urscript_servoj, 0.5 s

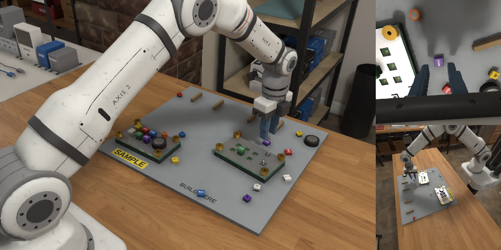R joints 9 52 77 0 52 -88, 703 -99 907, 0 0 -100, 98 -19 0, 30. Torso joints 539. Base. Camera -94 -450 1508, 64 52 -57, 63 -78 0
servoj([0.1523, 0.8996, 1.3361, -0.0042, 0.9093, -1.5343])
rq_move(187)
set_torso([0.539])
set_base([0.000, 0.000, 0.0000])

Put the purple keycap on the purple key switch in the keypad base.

servoj([0.1506, 0.9387, 1.3415, -0.0046, 0.8635, -1.5330])
